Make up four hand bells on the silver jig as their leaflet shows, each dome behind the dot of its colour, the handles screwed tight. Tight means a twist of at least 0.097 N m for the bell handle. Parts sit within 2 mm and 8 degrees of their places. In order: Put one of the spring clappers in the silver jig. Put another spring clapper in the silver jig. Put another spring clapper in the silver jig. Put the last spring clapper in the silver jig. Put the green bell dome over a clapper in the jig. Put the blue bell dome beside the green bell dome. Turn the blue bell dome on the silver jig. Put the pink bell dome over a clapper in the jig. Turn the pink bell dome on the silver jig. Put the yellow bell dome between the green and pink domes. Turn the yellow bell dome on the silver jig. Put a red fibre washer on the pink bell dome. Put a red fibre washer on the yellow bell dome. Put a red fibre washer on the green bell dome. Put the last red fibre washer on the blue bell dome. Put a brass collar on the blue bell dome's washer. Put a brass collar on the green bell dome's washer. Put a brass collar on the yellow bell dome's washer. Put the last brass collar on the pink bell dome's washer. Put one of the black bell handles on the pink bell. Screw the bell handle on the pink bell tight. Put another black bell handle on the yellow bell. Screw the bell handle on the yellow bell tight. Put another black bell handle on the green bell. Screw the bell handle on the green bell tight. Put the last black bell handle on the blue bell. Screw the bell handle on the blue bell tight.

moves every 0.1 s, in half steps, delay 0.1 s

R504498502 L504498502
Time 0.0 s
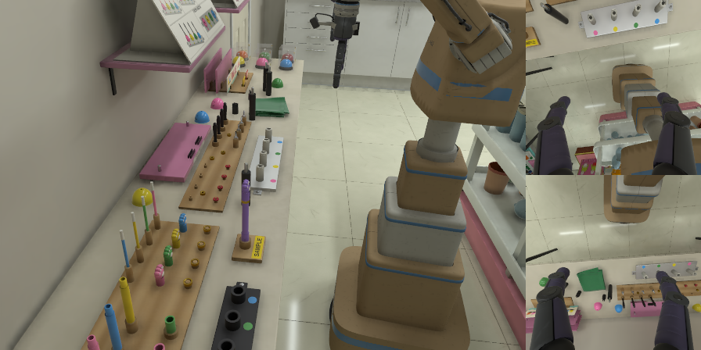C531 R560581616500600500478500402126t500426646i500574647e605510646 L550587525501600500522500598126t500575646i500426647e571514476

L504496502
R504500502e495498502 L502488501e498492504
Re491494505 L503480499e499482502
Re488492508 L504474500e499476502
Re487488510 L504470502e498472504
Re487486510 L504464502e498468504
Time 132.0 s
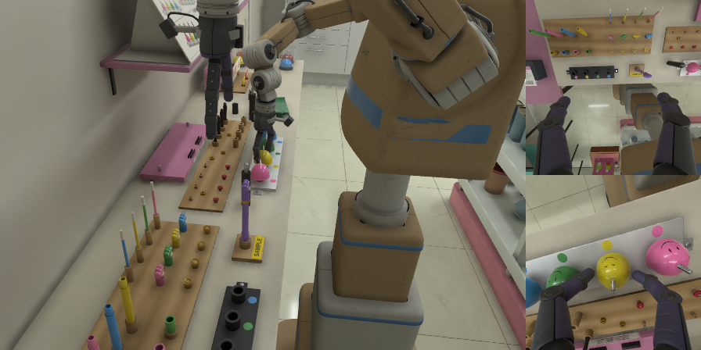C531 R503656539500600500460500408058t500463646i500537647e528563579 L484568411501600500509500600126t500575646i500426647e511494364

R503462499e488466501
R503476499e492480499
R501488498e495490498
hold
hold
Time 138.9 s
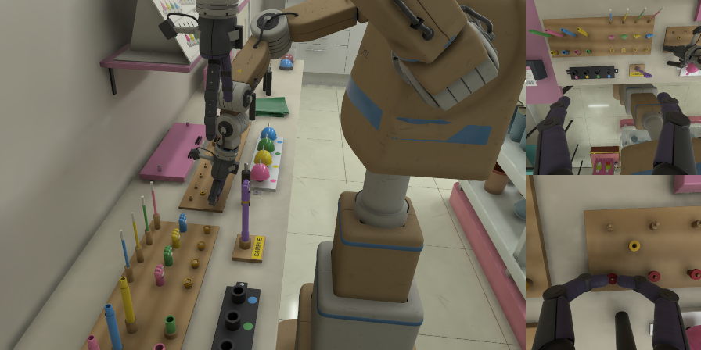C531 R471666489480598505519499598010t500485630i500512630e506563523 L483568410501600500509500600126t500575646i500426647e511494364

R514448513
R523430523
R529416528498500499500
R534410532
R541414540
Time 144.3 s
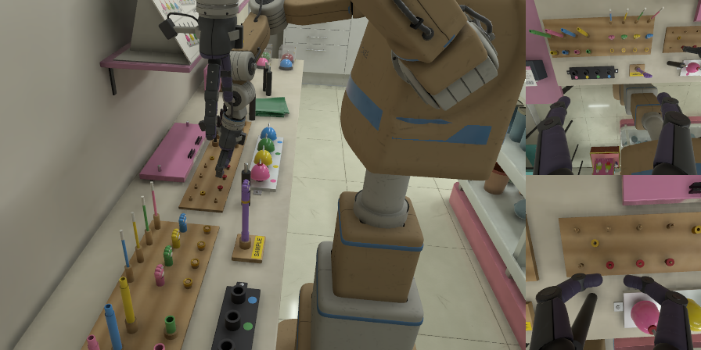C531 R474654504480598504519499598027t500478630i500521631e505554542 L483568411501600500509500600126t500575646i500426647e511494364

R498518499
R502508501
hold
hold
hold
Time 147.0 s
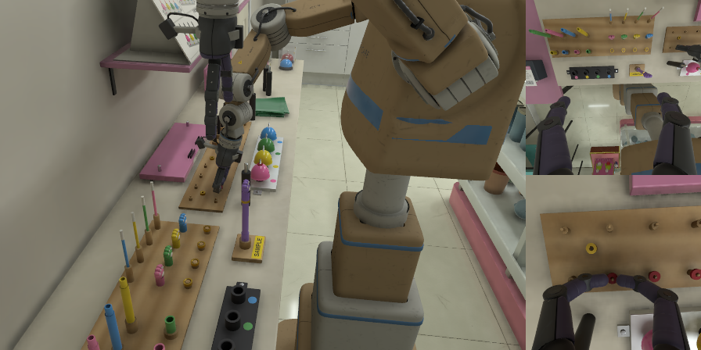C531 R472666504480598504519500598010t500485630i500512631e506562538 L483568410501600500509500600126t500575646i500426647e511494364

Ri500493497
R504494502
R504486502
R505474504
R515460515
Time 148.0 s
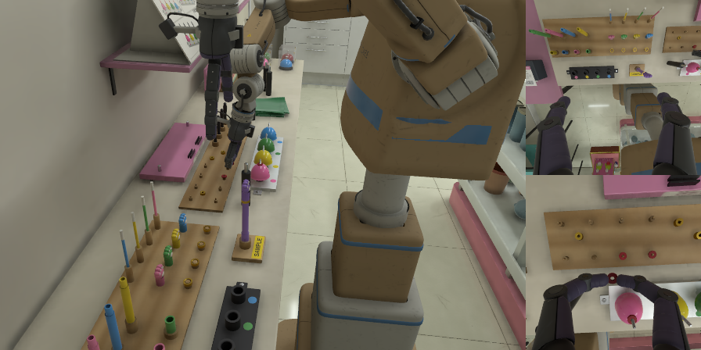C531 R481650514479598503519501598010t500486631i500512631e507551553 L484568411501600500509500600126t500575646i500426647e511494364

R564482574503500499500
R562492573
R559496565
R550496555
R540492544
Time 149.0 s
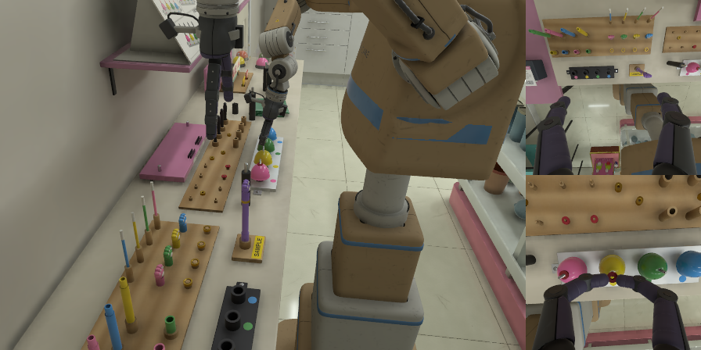C531 R502647539480598504519500598009t500486631i500511631e524547580 L484568411501600500509500600126t500575646i500426647e511494364

hold
hold
R503498499
hold
R502498496
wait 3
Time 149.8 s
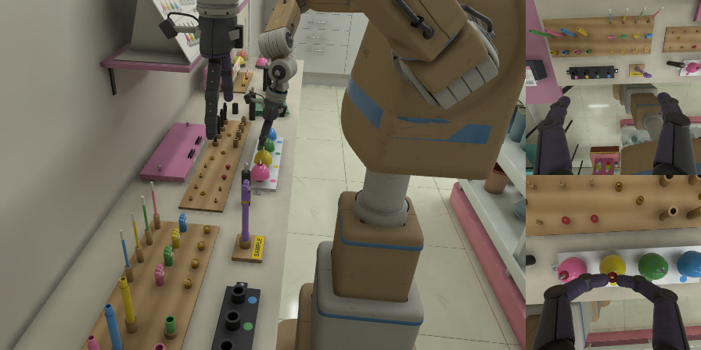C531 R502647539480598504519500598009t500486631i500511631e524547580 L483568411501600500509500600126t500575646i500426647e511494364

R504504500
R505510502
R504512502
R503514499
R503516499
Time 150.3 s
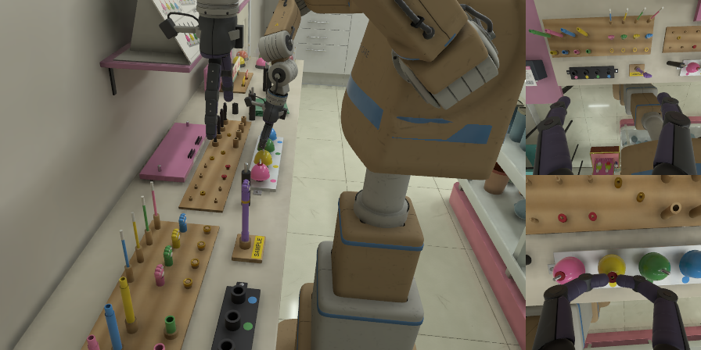C531 R503649539480598504519500598009t500486631i500511631e524549580 L484568411501600500509500600126t500575646i500426647e511494364

R503514499
R501512498
R503510499
R503504499
hold
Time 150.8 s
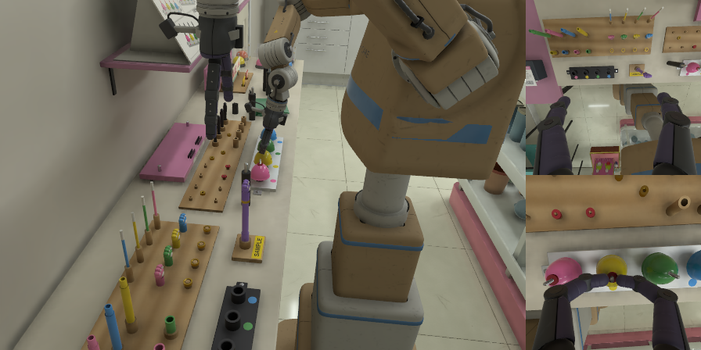C531 R503654539480598504519500598009t500486631i500511631e524552580 L484568411501600500509500600126t500575646i500426647e511494364

hold
Rt500502499i500497499
Rt500500499i500499500
R501496498t500498500i500502500
R503494499t500495500i500504500
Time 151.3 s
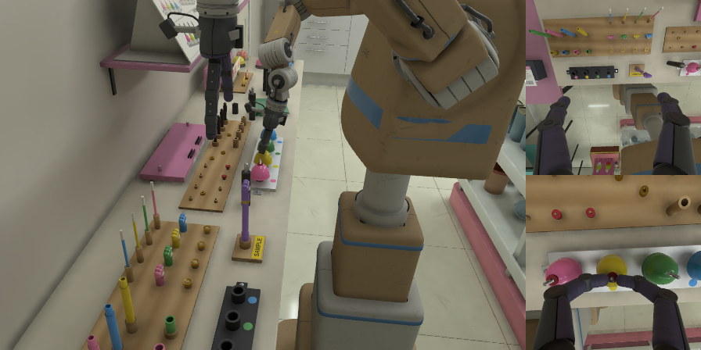C531 R503654539480598504519500598009t500486630i500511631e524552580 L484568411501600500509500600126t500575646i500426647e511494364

R503486499t500497500i500505500
R501478498
R491476490
R476478481t500496500i500505500
R455492467500500500500i500506500
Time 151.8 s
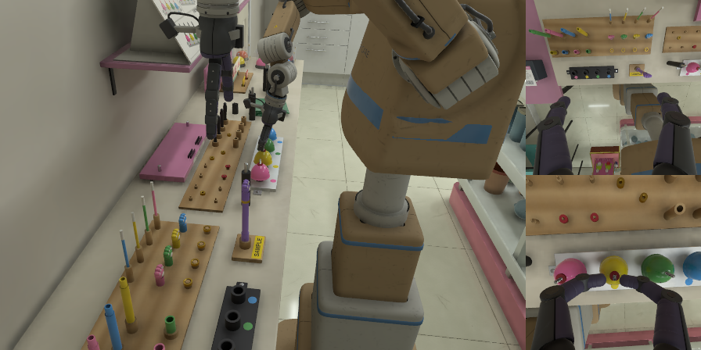C531 R502650538480598504519500598017t500482630i500516631e523550579 L484568411501600500509500600126t500575646i500426647e511494364

R441508455
R433518449e456514437
R431524448499498502500e459514434
R438524453
R445520456
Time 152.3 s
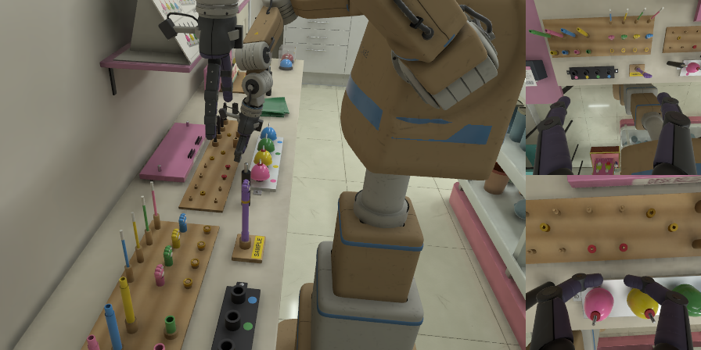C531 R484654525480598504518500598027t500478630i500522631e513551565 L483568411501600500509500600126t500575646i500426647e511494364

R456516465
R466514474
R482512486
R495510496
hold
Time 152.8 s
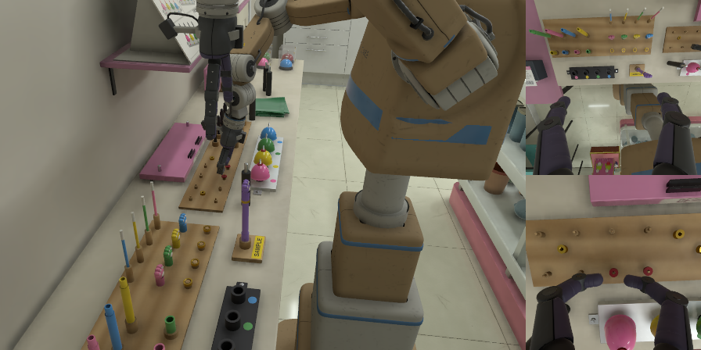C531 R474659518480598504518500598027t500478630i500522631e508556553 L483568411501600500509500600126t500575646i500426647e511494364

hold
hold
R502498501
hold
R502506501
R504514502500502500500
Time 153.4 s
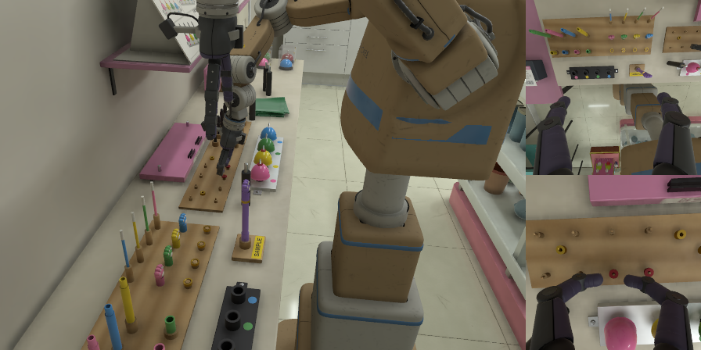C531 R474660518479598504518500598027t500478630i500522631e508556553 L483568411501600500509500600126t500575646i500426647e511494364

R504520502
R502522501
R502516501
R502510501500500500500t500506500i500495500
R503504499
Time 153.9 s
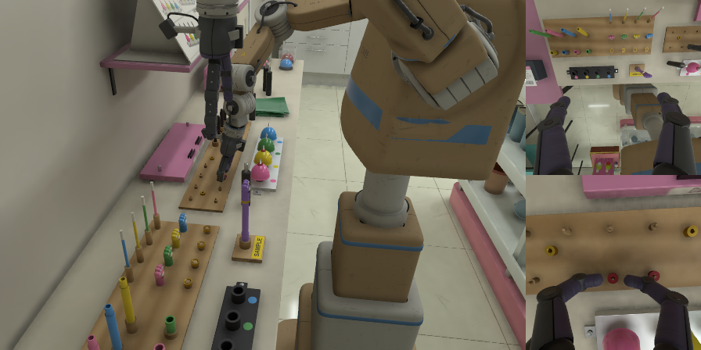C531 R474666519479598504519500598027t500478630i500522631e509560552 L483568411501600500509500600126t500575646i500426647e511494364

Ri500495500
R502498501t500503500i500494500
Ri500494500
R504498502t500503500i500494500
Rt500503500i500494500
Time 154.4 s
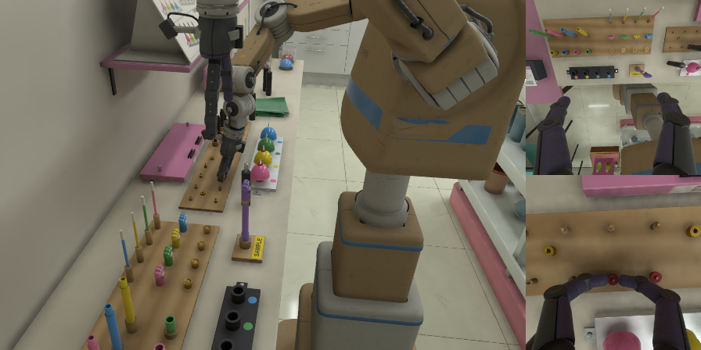C531 R474666518480598504519500598012t500485631i500513631e509561551 L483568411501600500509500600126t500575646i500426647e511494364

Rt500500498i500498498
Rt500502497i500495496
hold
Rt500504499i500494498
R503496499t500502500i500497499
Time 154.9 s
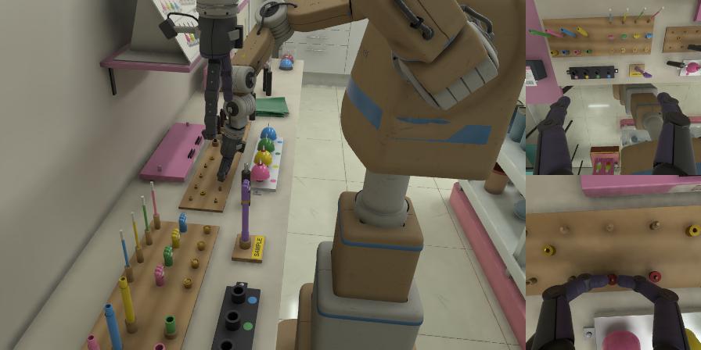C531 R474666519480598504519500598010t500485629i500512630e509561551 L483568411501600500509500600126t500575646i500426647e511494364

R503484499
R502470501
R502448501
R504430502
R514428517
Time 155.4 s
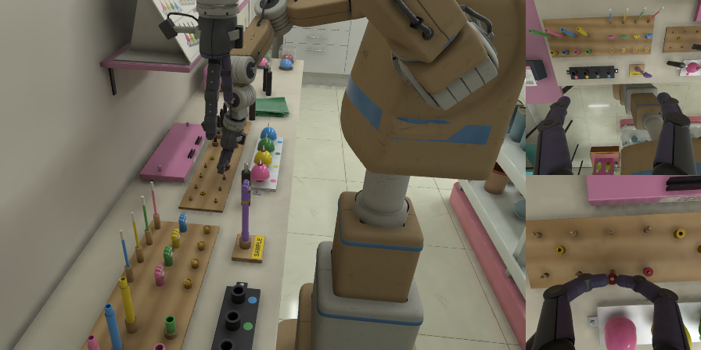C531 R474658519479598504519500598009t500486630i500511630e509557553 L483568411501600500509500600126t500575646i500426647e511494364

R527438534
R543460556t500503498i500496498
R557482575i500495498
R560494581t500504498i500494497
R561498579
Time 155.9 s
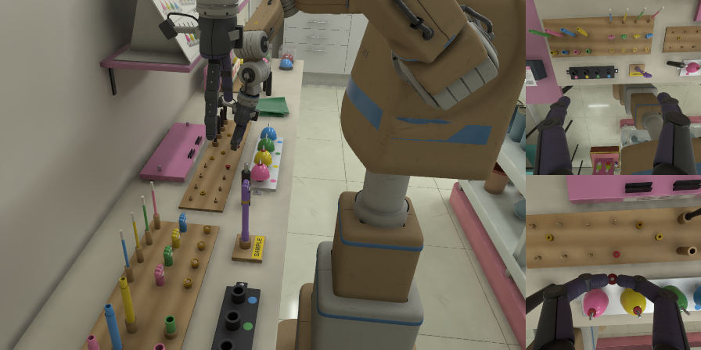C531 R482647530479598504519500598009t500486630i500511631e515547569 L483568411501600500509500600126t500575646i500426647e511494364

R562498582t500503498
R559498579t500502499i500496498
R556498571
R551496564i500497499
R538494547
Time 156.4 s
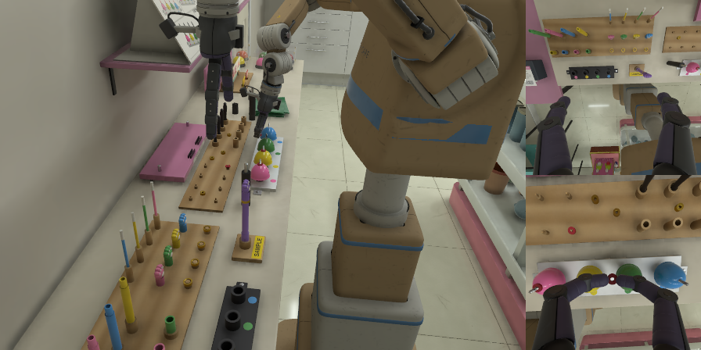C531 R500647554479598504519500598009t500486630i500511631e534546589 L484568411501600500509500600126t500575646i500426647e511494364

R529494534
R514496517
R505500504
hold
hold
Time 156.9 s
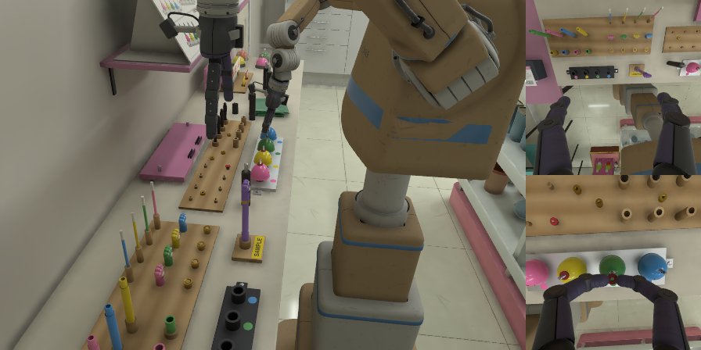C531 R504647560479598504519500598009t500486630i500511631e544545594 L484568411501600500509500600126t500575646i500426647e511494364

R503498499
hold
hold
R501504498
R501510498
R503514499
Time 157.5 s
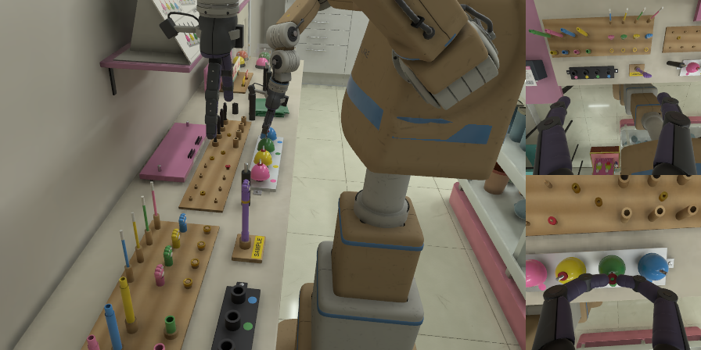C531 R504648560480598504519500598009t500486630i500511631e543546594 L484568411501600500509500600126t500575646i500426647e511494364

R503514499
R503514499
R502516496
R503514499
R501510498
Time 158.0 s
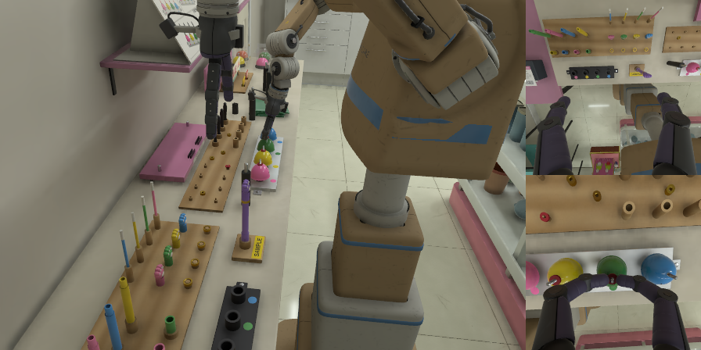C531 R505653560480598504519500598009t500486630i500511631e542549593 L484568411501600500509500600126t500575646i500426647e511494364

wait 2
Ri500496498
R503498499
Rt500501499i500497498
Rt500501500i500499500
Rt500499500i500501500
R503496499t500497500i500504500
R501494498t500496500
